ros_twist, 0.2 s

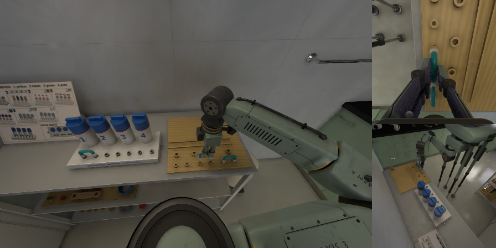R 506 -115 108, 0 0 -100, 100 1 0, 11. Base. Head -5 45. Camera 237 -7 547, 71 -6 -71, -9 -100 0

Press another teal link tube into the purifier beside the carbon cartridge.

twist: {linear: {x: 0.024, y: 0.163, z: 0.095}, angular: {x: 0.00, y: 0.00, z: 0.00}}
gripper: {position: 0.000}
cmd_vel: {linear: {x: 0.000, y: 0.000}, angular: {z: 0.00}}
head: {pan: 0.00, tilt: 0.00}
